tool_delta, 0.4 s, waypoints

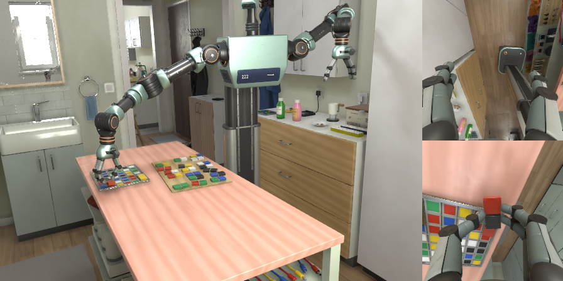R -439 508 1352, -8 100 -5, -68 -9 -73, 25, tips 0 -21 145, 12 21 147, -12 21 147. L 596 172 1688, 0 100 0, -95 0 -31, 126, tips 0 75 145, 12 -74 147, -12 -74 147. Base. Camera 564, -1 26 97, 100 4 0

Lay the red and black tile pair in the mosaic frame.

R487513504499500530485t500508498i500495498m500494498 L499500500500500500500 B500500500
